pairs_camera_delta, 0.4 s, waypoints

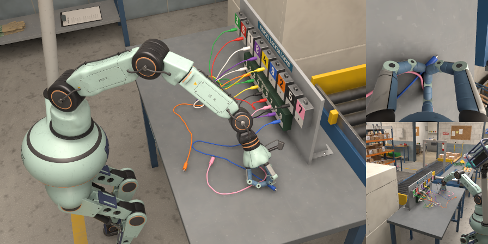R 289 214 1526, 41 88 24, -44 42 -79, 3, tips 0 -12 131, 6 3 127, -7 7 128. Base. Camera 2088, -6 -72 -70

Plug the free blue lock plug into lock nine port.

position x=+0 y=+2 z=+0 rotation rx=-0.2 ry=-0.2 rz=+0.2 grip=-3 thumb thumb_x=+0 thumb_y=+11 thumb_z=-7 index index_x=-9 index_y=-4 index_z=-6 middle middle_x=+11 middle_y=-8 middle_z=-8 | base forward=+0 left=+0 turn_left=+0.0
